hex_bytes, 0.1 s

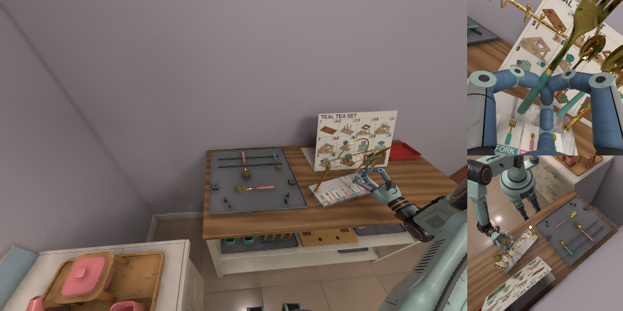R 559 542 464, -30 -1 95, 95 -1 30, 6, tips 0 -16 132, 9 6 130, -4 5 131. Base. Head -3 44. Camera 673, 0 69 72, 100 0 0

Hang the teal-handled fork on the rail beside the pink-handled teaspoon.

80D80183583580881AFFF800800800800800800800800800800800800800800
